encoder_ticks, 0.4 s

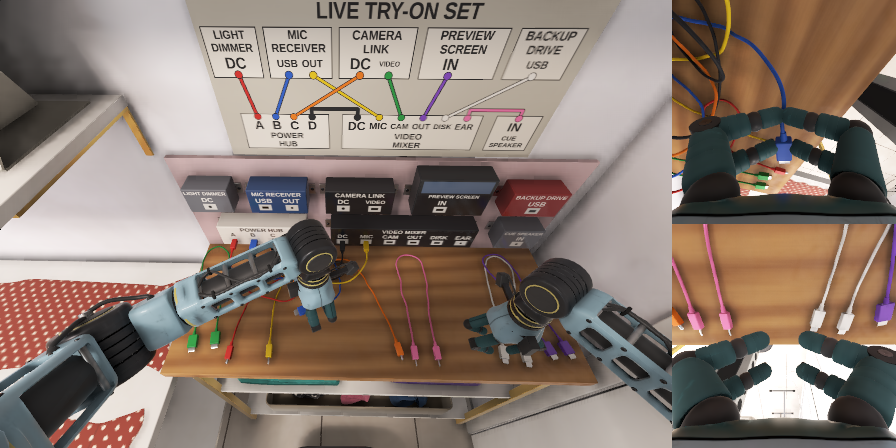R joints -10 57 -10 124 52 -92 124, 335 -315 76, -1 0 -100, -1 -100 0, 24, tips 19 -20 109, 19 21 109, -19 20 109, -19 -21 109. L joints 43 20 -66 98 47 -100 87, 409 44 78, 0 2 -100, -92 -39 -1, 0, tips 19 5 109, 19 -7 109, -19 -13 108, -19 13 108. Torso joints 833. Base. Head 0 49. Camera 131 -2 670, 66 0 -75, 0 -100 0
1932,2699,1930,3461,2638,996,3462,24,19,-20,109,19,21,109,-19,20,109,-19,-21,109,2535,2276,1302,3164,2577,913,3043,0,19,5,109,19,-7,109,-19,-13,108,-19,13,108,833,0,0,2048,2049,2601

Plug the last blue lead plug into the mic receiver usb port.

1931,2700,1930,3461,2638,996,3462,25,19,-20,109,19,21,109,-19,20,109,-19,-21,109,2601,2369,1288,3238,2663,906,2685,0,19,-6,100,19,8,96,-19,1,97,-19,-1,98,833,0,0,2048,2049,2601
